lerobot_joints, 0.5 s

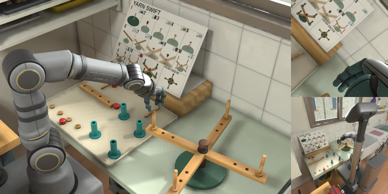R joints 26 -9 10 126 29 27 -39, 448 -58 207, 4 2 -100, 100 2 4, 26, tips 13 20 105, 18 59 106, 4 59 106. Torso joints 579. Base. Camera -265 -717 991, 57 56 -61, 70 -72 0
{"j1.pos": 25.9, "j2.pos": -8.7, "j3.pos": 9.8, "j4.pos": 126.2, "j5.pos": 29.2, "j6.pos": 27.4, "j7.pos": -38.8, "grip.pos": 33, "thumb_x.pos": 12.6, "thumb_y.pos": 19.9, "thumb_z.pos": 104.5, "index_x.pos": 18.1, "index_y.pos": 59.0, "index_z.pos": 105.9, "middle_x.pos": 3.8, "middle_y.pos": 58.8, "middle_z.pos": 105.6, "t1.pos": 579.3, "forward.pos": 0.0, "left.pos": 0.0, "turn_left.pos": 0.0}

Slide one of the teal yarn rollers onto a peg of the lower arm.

{"j1.pos": 37.3, "j2.pos": -12.4, "j3.pos": 21.6, "j4.pos": 111.1, "j5.pos": 22.8, "j6.pos": 40.4, "j7.pos": -25.8, "grip.pos": 47, "thumb_x.pos": 12.6, "thumb_y.pos": 14.1, "thumb_z.pos": 104.5, "index_x.pos": 18.1, "index_y.pos": 64.8, "index_z.pos": 105.9, "middle_x.pos": 3.8, "middle_y.pos": 64.5, "middle_z.pos": 105.6, "t1.pos": 579.3, "forward.pos": 0.0, "left.pos": -0.2, "turn_left.pos": 0.0}
